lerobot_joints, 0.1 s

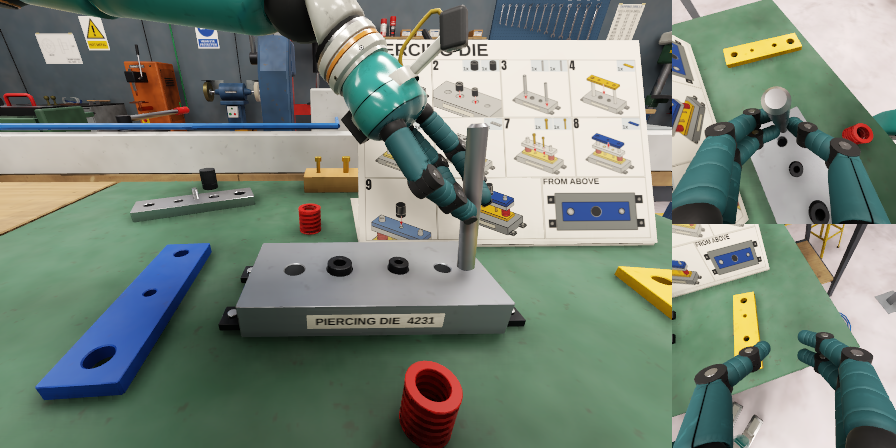R joints 56 71 -41 125 -123 60 -51, 512 -174 977, 60 35 -72, 50 -87 -1, 30, tips 0 -24 146, 12 23 147, -12 23 146. L joints 58 84 -53 124 -75 41 -120, 419 156 959, 21 -67 -71, -96 -29 -2, 7, tips 0 11 145, 12 -14 146, -12 -12 146. Torso joints 470. Base. Head 46 26. Camera 172 66 1052, 63 65 -44, 72 -70 0
{"right_j1.pos": 55.6, "right_j2.pos": 71.0, "right_j3.pos": -41.1, "right_j4.pos": 125.4, "right_j5.pos": -123.4, "right_j6.pos": 59.7, "right_j7.pos": -51.2, "right_grip.pos": 24, "right_thumb_x.pos": 0.0, "right_thumb_y.pos": -24.0, "right_thumb_z.pos": 145.9, "right_index_x.pos": 11.5, "right_index_y.pos": 23.3, "right_index_z.pos": 147.1, "right_middle_x.pos": -11.5, "right_middle_y.pos": 22.7, "right_middle_z.pos": 146.3, "left_j1.pos": 58.1, "left_j2.pos": 84.3, "left_j3.pos": -52.8, "left_j4.pos": 124.0, "left_j5.pos": -75.2, "left_j6.pos": 40.7, "left_j7.pos": -119.9, "left_grip.pos": 5, "left_thumb_x.pos": 0.0, "left_thumb_y.pos": 11.0, "left_thumb_z.pos": 144.7, "left_index_x.pos": 11.5, "left_index_y.pos": -14.3, "left_index_z.pos": 146.2, "left_middle_x.pos": -11.5, "left_middle_y.pos": -11.7, "left_middle_z.pos": 145.8, "t1.pos": 469.9, "forward.pos": 0.0, "left.pos": 0.0, "turn_left.pos": 0.0, "pan.pos": 45.9, "tilt.pos": 25.8}

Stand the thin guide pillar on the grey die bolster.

{"right_j1.pos": 55.6, "right_j2.pos": 71.0, "right_j3.pos": -41.1, "right_j4.pos": 125.4, "right_j5.pos": -123.4, "right_j6.pos": 59.7, "right_j7.pos": -51.2, "right_grip.pos": 24, "right_thumb_x.pos": 0.0, "right_thumb_y.pos": -23.2, "right_thumb_z.pos": 146.0, "right_index_x.pos": 11.5, "right_index_y.pos": 23.6, "right_index_z.pos": 147.0, "right_middle_x.pos": -11.5, "right_middle_y.pos": 22.8, "right_middle_z.pos": 146.3, "left_j1.pos": 59.7, "left_j2.pos": 84.7, "left_j3.pos": -53.4, "left_j4.pos": 124.5, "left_j5.pos": -77.2, "left_j6.pos": 42.9, "left_j7.pos": -117.6, "left_grip.pos": 0, "left_thumb_x.pos": 0.0, "left_thumb_y.pos": -2.0, "left_thumb_z.pos": 138.6, "left_index_x.pos": 11.5, "left_index_y.pos": -2.3, "left_index_z.pos": 141.3, "left_middle_x.pos": -11.5, "left_middle_y.pos": -3.6, "left_middle_z.pos": 142.8, "t1.pos": 470.0, "forward.pos": -0.1, "left.pos": 0.0, "turn_left.pos": 0.0, "pan.pos": 45.9, "tilt.pos": 25.8}
